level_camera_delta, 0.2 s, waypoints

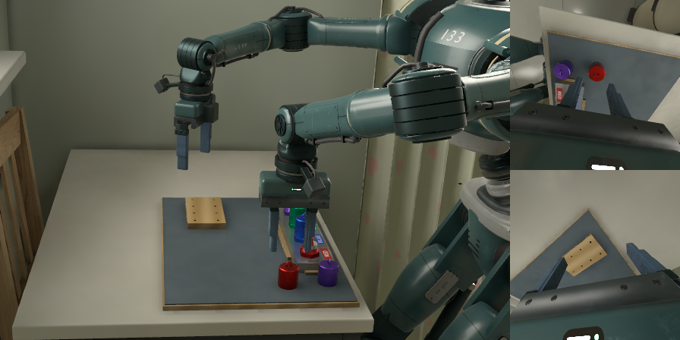R -100 504 1500, 0 100 0, 31 0 95, 110. L 86 538 1164, 0 100 1, -100 0 -7, 46. Base. Camera 622, 2 33 94, 100 -5 0

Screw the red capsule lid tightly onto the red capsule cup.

R500500500 L498509490499485501500
